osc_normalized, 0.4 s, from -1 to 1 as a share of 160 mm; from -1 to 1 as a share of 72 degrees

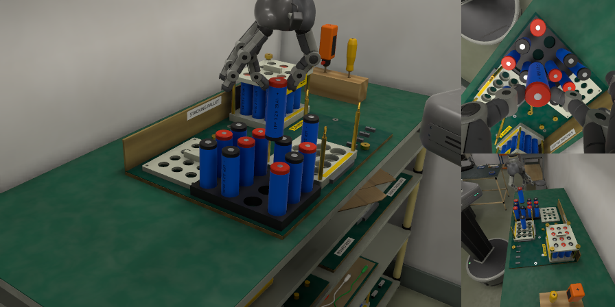R 423 264 280, 2 4 -100, 43 90 4, 30, tips 0 -28 175, 30 101 174, 0 25 177, -30 102 173. Base. Camera -394 843 623, 77 -45 -45, -50 -87 2

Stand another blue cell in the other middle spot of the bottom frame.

[0.244, -0.516, 0.012, 0.001, 0.002, -0.214, 0.79, 0.000, 0.000, 0.000, 0.000, 0.000, 0.000, 0.000, 0.000, 0.000, 0.000, -0.009, 0.006, 0.000, 0.000, 0.000]
